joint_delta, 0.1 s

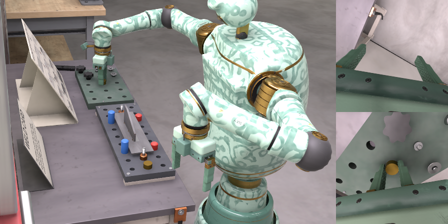R joints 83 85 -82 95 -122 98 10, 422 -527 41, -1 0 -100, -50 -87 0, 27. L joints 112 81 -84 118 150 -133 107, 390 399 196, -1 0 -100, -34 94 0, 110. Torso joints 277. Base. Camera 842 1433 965, -30 -83 -47, -95 31 6

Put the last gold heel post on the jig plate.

R520506516515484547488473 L500500500500500500499500
